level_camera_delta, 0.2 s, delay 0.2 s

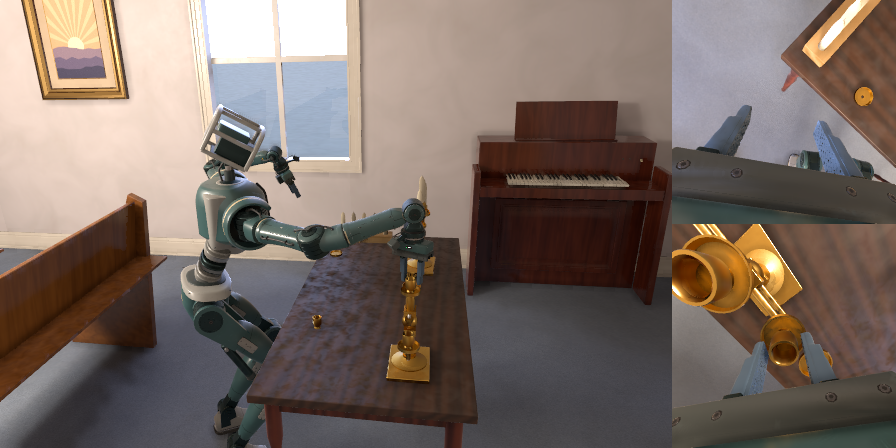R 202 689 1406, 0 100 -1, -83 0 56, 39. L -210 694 2347, 39 91 14, 34 -1 -94, 73. Base. Camera 930, -1 34 94, 100 3 0

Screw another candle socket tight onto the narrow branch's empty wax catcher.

R500500499500398501500 L500500500 B500500500
